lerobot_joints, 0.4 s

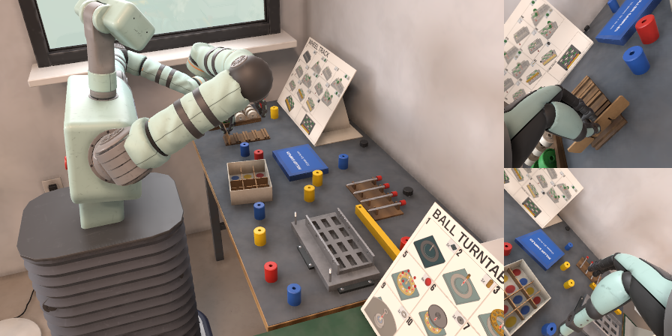R joints 123 40 -80 120 -135 108 -107, 404 24 1071, 0 0 -100, 100 0 0, 81, tips 13 -10 103, 18 89 104, 3 90 105. L joints 4 92 -20 115 66 -40 49, 433 428 825, 0 0 -100, -100 8 0, 0, tips 13 -32 104, 18 -44 105, 4 -44 105. Torso joints 215. Base. Camera 111 -1150 1648, 21 82 -53, 96 -29 -6
{"right_j1.pos": 122.7, "right_j2.pos": 40.2, "right_j3.pos": -79.6, "right_j4.pos": 119.9, "right_j5.pos": -135.1, "right_j6.pos": 107.7, "right_j7.pos": -107.2, "right_grip.pos": 100, "right_thumb_x.pos": 12.6, "right_thumb_y.pos": -10.3, "right_thumb_z.pos": 103.3, "right_index_x.pos": 17.8, "right_index_y.pos": 89.0, "right_index_z.pos": 104.3, "right_middle_x.pos": 3.4, "right_middle_y.pos": 89.6, "right_middle_z.pos": 105.3, "left_j1.pos": 3.7, "left_j2.pos": 91.6, "left_j3.pos": -19.8, "left_j4.pos": 114.6, "left_j5.pos": 65.9, "left_j6.pos": -39.7, "left_j7.pos": 49.4, "left_grip.pos": 0, "left_thumb_x.pos": 12.7, "left_thumb_y.pos": -32.2, "left_thumb_z.pos": 104.5, "left_index_x.pos": 17.5, "left_index_y.pos": -44.2, "left_index_z.pos": 105.3, "left_middle_x.pos": 3.6, "left_middle_y.pos": -44.0, "left_middle_z.pos": 105.4, "t1.pos": 214.9, "forward.pos": 0.0, "left.pos": 0.0, "turn_left.pos": 0.0}

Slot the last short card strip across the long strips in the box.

{"right_j1.pos": 122.6, "right_j2.pos": 40.2, "right_j3.pos": -79.7, "right_j4.pos": 119.9, "right_j5.pos": -135.1, "right_j6.pos": 107.7, "right_j7.pos": -107.2, "right_grip.pos": 100, "right_thumb_x.pos": 12.6, "right_thumb_y.pos": -10.3, "right_thumb_z.pos": 103.3, "right_index_x.pos": 17.8, "right_index_y.pos": 89.0, "right_index_z.pos": 104.3, "right_middle_x.pos": 3.4, "right_middle_y.pos": 89.6, "right_middle_z.pos": 105.3, "left_j1.pos": 5.1, "left_j2.pos": 100.3, "left_j3.pos": -17.0, "left_j4.pos": 120.8, "left_j5.pos": 74.9, "left_j6.pos": -38.9, "left_j7.pos": 47.1, "left_grip.pos": 0, "left_thumb_x.pos": 13.5, "left_thumb_y.pos": -39.5, "left_thumb_z.pos": 101.8, "left_index_x.pos": 17.6, "left_index_y.pos": -41.5, "left_index_z.pos": 104.0, "left_middle_x.pos": 3.7, "left_middle_y.pos": -41.3, "left_middle_z.pos": 104.1, "t1.pos": 215.0, "forward.pos": -0.1, "left.pos": 0.0, "turn_left.pos": 0.0}
